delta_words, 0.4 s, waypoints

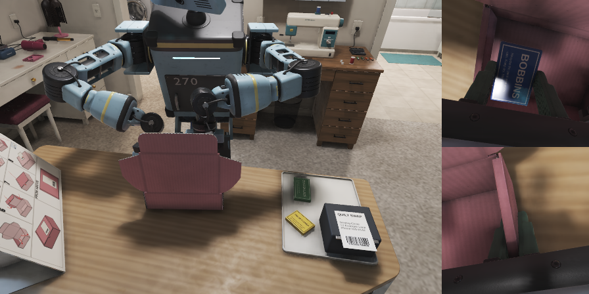R -217 643 642, -2 79 -61, -100 -1 2, 9. L -43 566 656, 1 97 -24, -100 2 1, 49. Base. Camera 669, 0 59 80, 100 -1 0

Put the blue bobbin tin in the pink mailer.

R left 1 down 5 tipnear 1 close 9 L left 10 down 75 cw 1 close 13 B500500500
